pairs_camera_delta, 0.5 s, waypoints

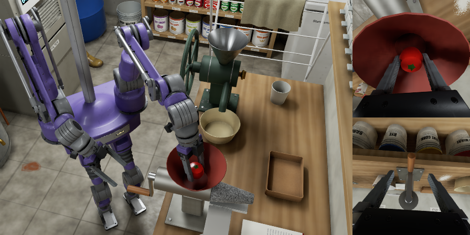R -211 203 1234, 60 65 46, 27 -71 65, 80. L 65 175 1096, 20 77 60, 62 -57 54, 51. Camera 1193, 0 -68 -74

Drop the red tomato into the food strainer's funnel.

R: position x=+15 y=+21 z=+15 rotation rx=-0.8 ry=+0.0 rz=-1.1 | L: position x=+0 y=+10 z=+8 rotation rx=+0.1 ry=-0.1 rz=+0.0 grip=+17
